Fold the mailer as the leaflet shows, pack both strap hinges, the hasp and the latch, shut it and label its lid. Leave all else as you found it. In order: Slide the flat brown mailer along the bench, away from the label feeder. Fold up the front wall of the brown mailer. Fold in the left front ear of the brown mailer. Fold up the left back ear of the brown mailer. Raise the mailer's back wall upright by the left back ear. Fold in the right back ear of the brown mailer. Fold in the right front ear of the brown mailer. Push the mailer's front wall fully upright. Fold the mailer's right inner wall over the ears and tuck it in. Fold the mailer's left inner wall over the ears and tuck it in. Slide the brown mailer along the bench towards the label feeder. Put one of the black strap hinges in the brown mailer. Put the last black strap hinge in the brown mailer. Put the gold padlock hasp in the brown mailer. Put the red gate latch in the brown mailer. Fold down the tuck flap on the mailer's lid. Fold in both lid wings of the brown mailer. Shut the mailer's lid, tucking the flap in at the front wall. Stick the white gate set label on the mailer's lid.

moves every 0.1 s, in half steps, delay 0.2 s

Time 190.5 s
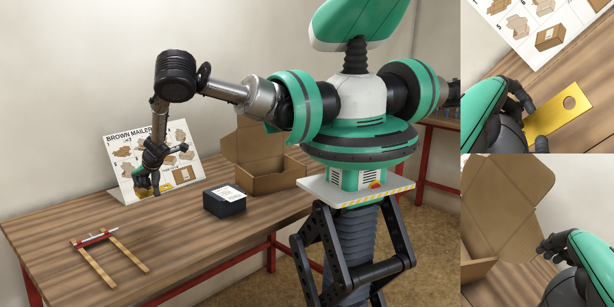C520 R589629663462590519419457540086t515496624i521598625m504597625r487598622l472599605e690577593 L431645559500600500558500419018t517476607i517432608m506455563r490457556l478458551e466538482

L577500576500506500500
L576498574502506499500
L574496571502506499500
L571498570500506500500
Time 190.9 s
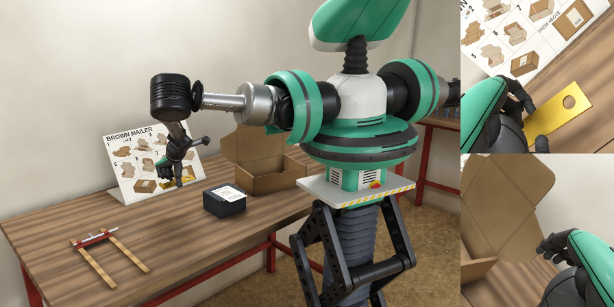C520 R589629663462590519419457540086t515496624i521598625m504597625r487598622l472599605e690577593 L448645575500600500554500416018t518476607i517432608m506455563r490457556l478458551e462552482

L573498574501506502500
L577498576502506499500
L580500577502506499500
L580500577500506500500
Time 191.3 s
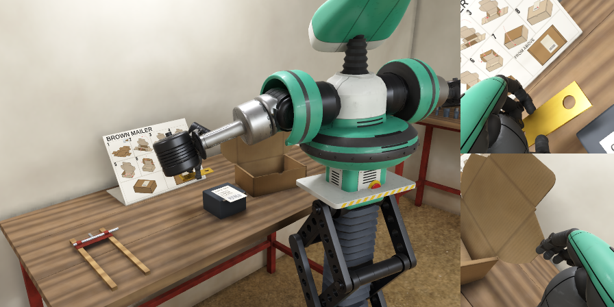C520 R589629663462590519419457540086t515496624i521598625m504597625r487598622l472599605e690577593 L464645591500600500550500413018t518476607i517432608m506455563r490457556l478458551e464588485

L579500575500506500500
L579500573500506500500
L582500569502506499500
L584500565
